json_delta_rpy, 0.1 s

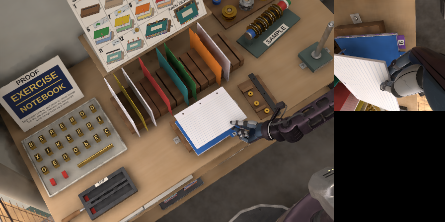R 437 -128 108, 86 52 -1, -4 6 -100, 0, tips 13 34 104, 21 44 105, 6 45 105, -9 36 47, -18 35 43. Base. Camera 140 264 1413, 34 -18 -92, -64 -76 -9

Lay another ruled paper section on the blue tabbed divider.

{"arm": {"position": {"x": 0.2, "y": -0.1, "z": -5.3}, "rotation": {"roll": 1.1, "pitch": -0.2, "yaw": 0.5}}}
